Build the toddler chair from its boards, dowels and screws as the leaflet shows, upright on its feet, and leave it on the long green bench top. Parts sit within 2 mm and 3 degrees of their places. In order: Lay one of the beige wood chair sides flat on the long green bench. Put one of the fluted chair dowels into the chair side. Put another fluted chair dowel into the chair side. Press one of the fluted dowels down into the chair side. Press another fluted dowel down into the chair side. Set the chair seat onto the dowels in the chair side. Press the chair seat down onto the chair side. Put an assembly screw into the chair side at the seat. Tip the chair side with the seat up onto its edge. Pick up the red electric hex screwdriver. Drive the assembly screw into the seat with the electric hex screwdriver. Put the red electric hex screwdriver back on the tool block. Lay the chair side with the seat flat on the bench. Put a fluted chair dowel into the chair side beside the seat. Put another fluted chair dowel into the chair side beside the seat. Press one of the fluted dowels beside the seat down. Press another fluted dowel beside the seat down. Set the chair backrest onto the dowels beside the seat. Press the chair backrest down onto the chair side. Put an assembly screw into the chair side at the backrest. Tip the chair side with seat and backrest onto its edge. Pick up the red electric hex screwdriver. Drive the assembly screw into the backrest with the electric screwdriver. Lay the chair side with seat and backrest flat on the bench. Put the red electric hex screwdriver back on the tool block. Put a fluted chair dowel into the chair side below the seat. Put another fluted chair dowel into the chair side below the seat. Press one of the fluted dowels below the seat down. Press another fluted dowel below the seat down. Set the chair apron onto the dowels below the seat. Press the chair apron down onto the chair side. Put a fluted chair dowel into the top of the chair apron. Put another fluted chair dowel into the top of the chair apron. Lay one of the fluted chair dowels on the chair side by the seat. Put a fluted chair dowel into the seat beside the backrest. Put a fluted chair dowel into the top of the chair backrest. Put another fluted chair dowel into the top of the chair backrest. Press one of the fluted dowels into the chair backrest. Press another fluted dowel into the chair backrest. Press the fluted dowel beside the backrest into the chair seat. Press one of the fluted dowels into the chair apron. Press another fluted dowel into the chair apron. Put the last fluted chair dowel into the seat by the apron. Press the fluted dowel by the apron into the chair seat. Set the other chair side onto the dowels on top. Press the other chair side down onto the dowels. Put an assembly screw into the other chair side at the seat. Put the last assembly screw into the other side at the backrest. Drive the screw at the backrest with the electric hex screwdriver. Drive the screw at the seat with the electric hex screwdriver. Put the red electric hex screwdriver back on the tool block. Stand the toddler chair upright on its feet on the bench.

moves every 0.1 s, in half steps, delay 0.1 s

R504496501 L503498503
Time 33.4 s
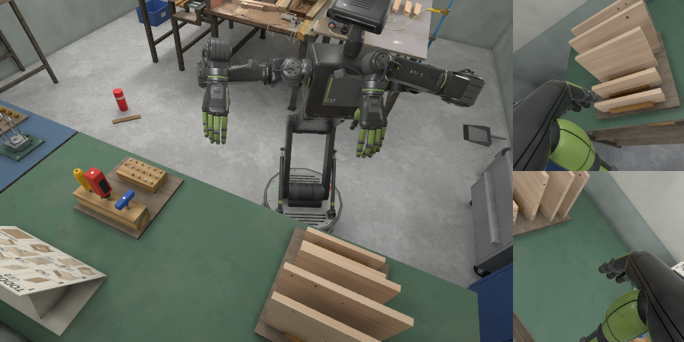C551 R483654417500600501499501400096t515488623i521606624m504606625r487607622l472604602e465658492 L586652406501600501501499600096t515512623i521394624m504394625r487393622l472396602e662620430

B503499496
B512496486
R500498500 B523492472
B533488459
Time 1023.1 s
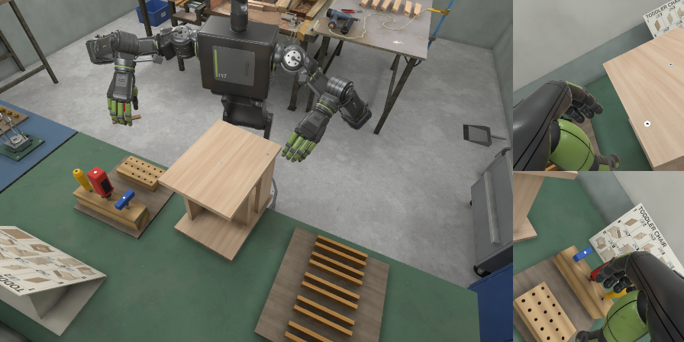C551 R403665441491600501496500400068t515505624i521588626m504588625r487588621l473590609e358650513 L536660401464593489546528584055t515486625i521418626m504416625r488416621l472417609e605673461

L527560507477508521500t500498500i500505500m500505500r500505500l500504500e478596586
L530562512475508520500i500502500m500501500r500504500
L529566520473506519500t501480496i500511498m500504499l500501500
L523572524473506519500t500495499i500504499m500502499
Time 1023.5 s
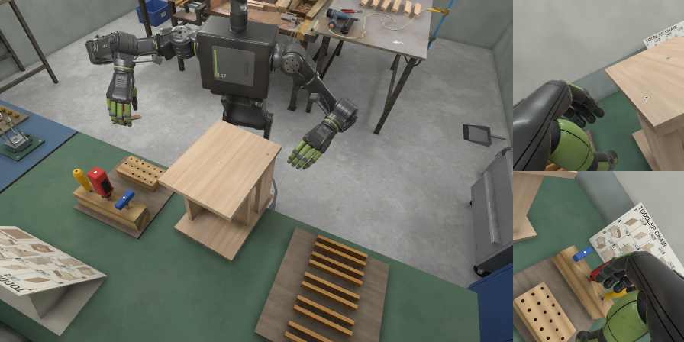C551 R402665440491600501496500400068t515505624i521588626m504588625r487588621l473590609e358650512 L541672402449582475544551574044t515482625i521423626m504423625r488423622l472422609e600693479

L516578530474508522500t499503500i500499500m500501500
L507584535474510522500i500496501
L499590545473508519500
L492592553473508519500e399546580
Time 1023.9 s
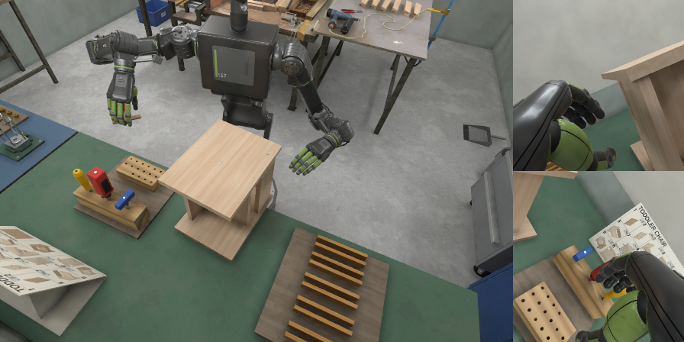C551 R402665440491600501496500400068t515505624i521588626m504588625r487588621l473590609e358650512 L544689408434566463538571559041t515481624i521425625m504425625r488424622l472422609e585711500

L488594556475510520500e403534569
L486594557475510520500e436514563
L486594557473510519500e471498557
L488594556474510517500e494492543
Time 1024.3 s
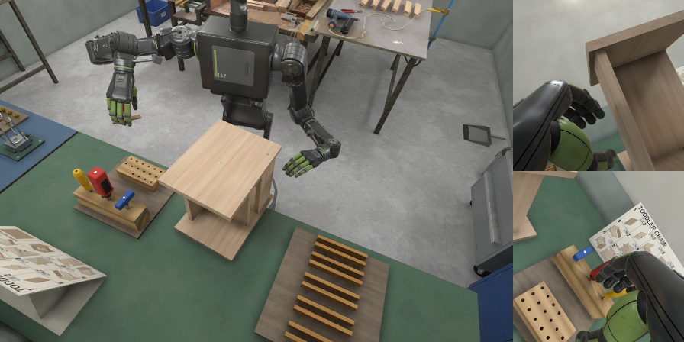C551 R402665441491600501496500400068t515505624i521588626m504588625r487588621l473590609e358650512 L541708420423546456528587541042t515481624i521425625m504425625r488424622l472422609e566718517

L488594556475510518500e501492524
L487594553475508520500e490502503
L480594550475508520500e473512481
L467590545473510519500e467518459
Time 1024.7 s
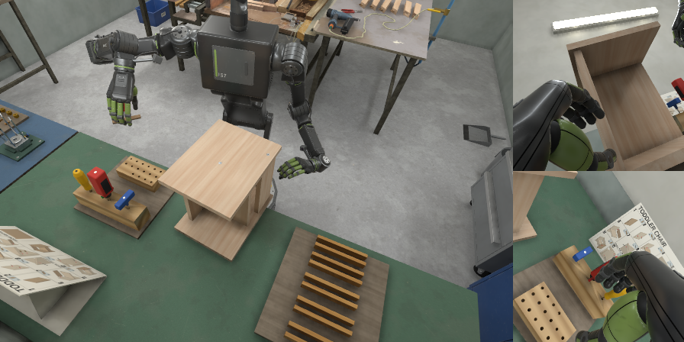C551 R402665441491600501496500400068t515505624i521588626m504588625r487588621l473590609e358650512 L538728431415524453515596522042t515481624i521425625m504425625r488424622l472422609e563717523

L443576529475510518500e473516448
L423560510479510515500e476514443
L411538492483508510500e467514444
L409520481488506508500e457510451
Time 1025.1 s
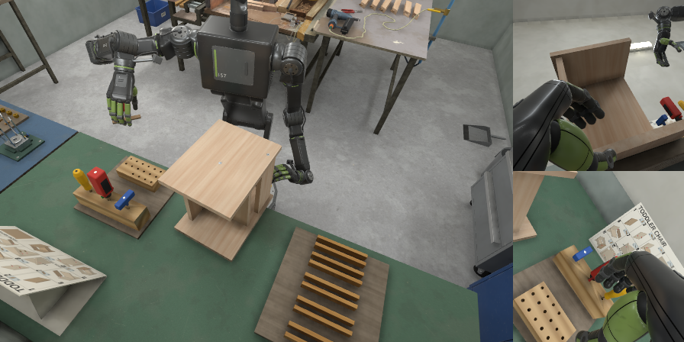C551 R402665441491600501496500400068t515505624i521588626m504588625r487588621l473590609e358650512 L524743436410504456503600504042t515481624i521425625m504425625r488424622l472422609e557720513

L437508485494504504500
L476500495
L500498500
hold
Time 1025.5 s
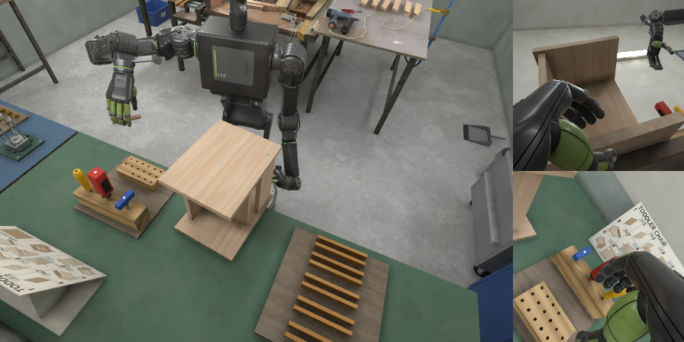C551 R402665440491600501496500400068t515505624i521588626m504588625r487588621l473590609e358650512 L513744434410500457500600500042t515481624i521425625m504425625r488424622l472422609e550722506

hold
hold
L503500499
hold
L503500499
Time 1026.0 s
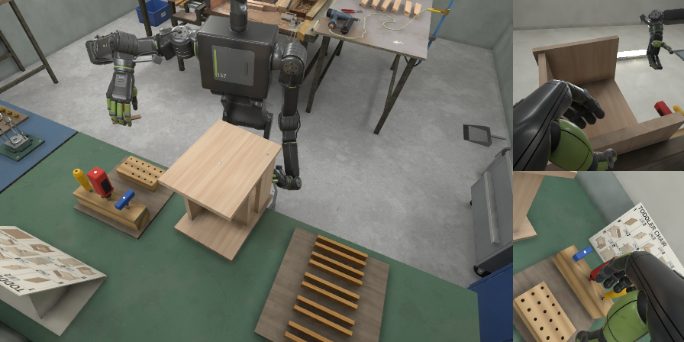C551 R402665440491600501496500400068t515505624i521588626m504588625r487588621l473590609e358650512 L514744434409500457500600500042t515481624i521425625m504425625r488424622l472422609e551722506

hold
hold
L483492478
L463488457500498500500
